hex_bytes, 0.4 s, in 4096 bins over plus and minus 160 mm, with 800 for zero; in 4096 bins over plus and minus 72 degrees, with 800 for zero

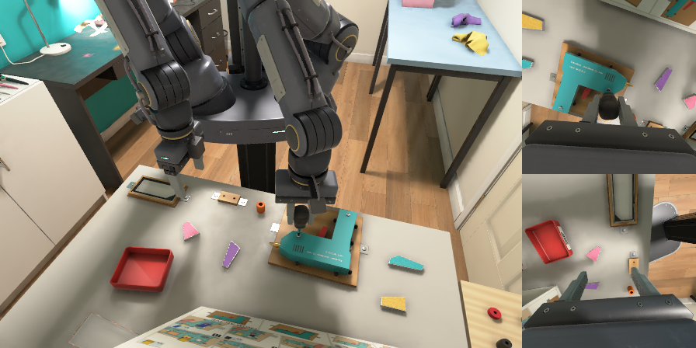R -170 467 470, 0 100 0, 30 0 95, 80. L 71 504 383, -2 100 1, -100 -2 3, 31. Base. Camera 616, -2 70 72, 100 2 0

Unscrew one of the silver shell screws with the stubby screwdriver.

8008008008008008004527EC7E278F7FA8048C0FFF800800800
